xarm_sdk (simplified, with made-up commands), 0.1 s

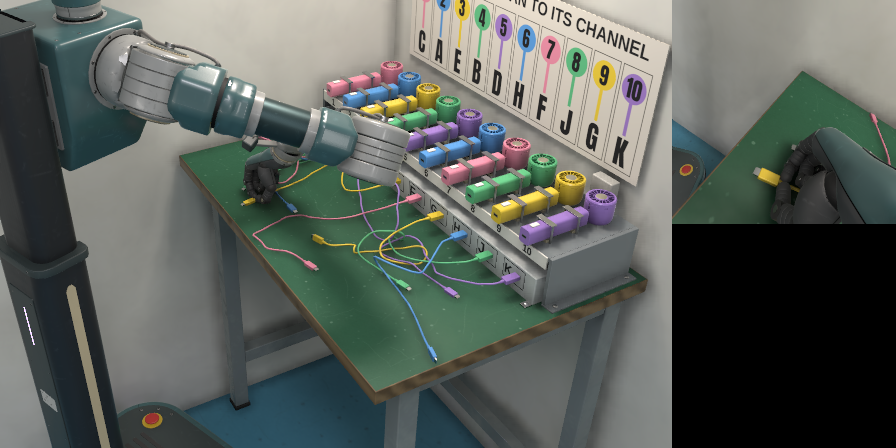R 370 -36 -6, -22 -1 -98, 25 97 -6, 0, tips 18 38 105, 19 52 106, 6 43 72, -10 40 65, -21 39 58. Base. Camera -626 -1095 892, 64 54 -55, 65 -76 0
arm.set_servo_cartesian([369.6, -36.0, -5.5, -176.4, -12.1, 164.9])
arm.set_gripper_position(0)
arm.move_thumb(17.7, 37.7, 105.4)
arm.move_index(19.3, 51.9, 106.4)
arm.move_middle(6.0, 43.5, 72.2)
arm.move_ring(-9.7, 40.0, 64.9)
arm.move_little(-21.4, 39.3, 58.1)
base.move(0.0, 0.0, 0.0)

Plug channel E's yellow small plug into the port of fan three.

arm.set_servo_cartesian([368.7, -37.8, -3.9, -176.2, -12.1, 164.9])
arm.set_gripper_position(3)
arm.move_thumb(19.6, 54.6, 96.1)
arm.move_index(22.3, 38.9, 98.4)
arm.move_middle(6.0, 43.5, 69.2)
arm.move_ring(-9.7, 40.0, 61.9)
arm.move_little(-20.5, 39.7, 55.8)
base.move(0.1, 0.0, 0.0)
